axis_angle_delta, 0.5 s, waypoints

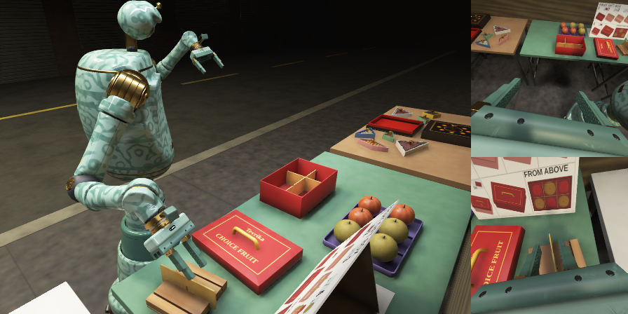R 211 -669 112, 54 -46 -70, -65 -76 0, 34. L 366 363 418, 51 -58 -63, -82 -56 -13, 110. Base. Camera 222 -1210 637, 15 90 -41, 99 -17 -1

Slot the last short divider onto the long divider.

right position: 0.1 0.0 -3.2; rotation: 0.26 0.96 -0.07 0.6
left position: 0.0 0.0 0.0
base: 0.0 0.0 0.0
